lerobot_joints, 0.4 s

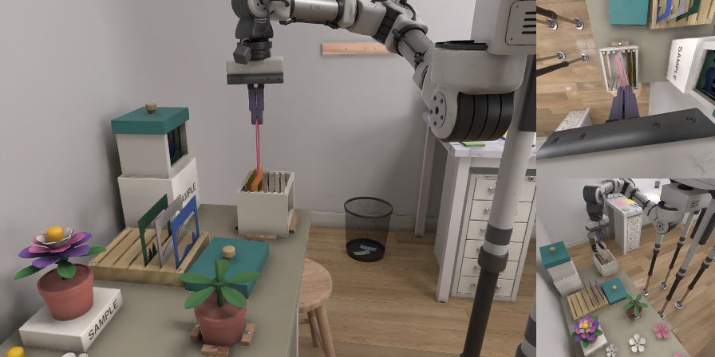R joints 72 110 -73 117 -64 95 124, 630 -52 248, 0 1 -100, 96 27 0, 1. Torso joints 609. Base. Camera 370 741 433, 27 -89 -36, -96 -28 -3
{"j1.pos": 71.7, "j2.pos": 110.5, "j3.pos": -72.9, "j4.pos": 117.4, "j5.pos": -63.6, "j6.pos": 94.7, "j7.pos": 124.4, "grip.pos": 1, "t1.pos": 609.0, "forward.pos": 0.0, "left.pos": 0.0, "turn_left.pos": 0.0}

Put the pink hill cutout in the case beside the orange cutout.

{"j1.pos": 73.9, "j2.pos": 110.8, "j3.pos": -73.7, "j4.pos": 118.8, "j5.pos": -63.3, "j6.pos": 93.3, "j7.pos": 132.5, "grip.pos": 0, "t1.pos": 609.1, "forward.pos": 0.1, "left.pos": 0.0, "turn_left.pos": 0.0}
